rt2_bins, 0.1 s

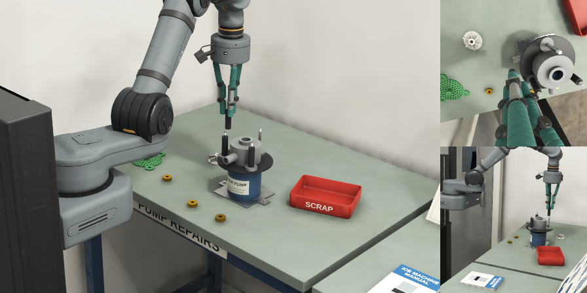R 614 102 202, -1 -1 -100, 49 -87 0, 15. Base. Camera -686 -1116 912, 66 63 -42, 70 -72 2

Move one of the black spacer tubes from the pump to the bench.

0 123 144 114 128 128 128 232 128 128 128
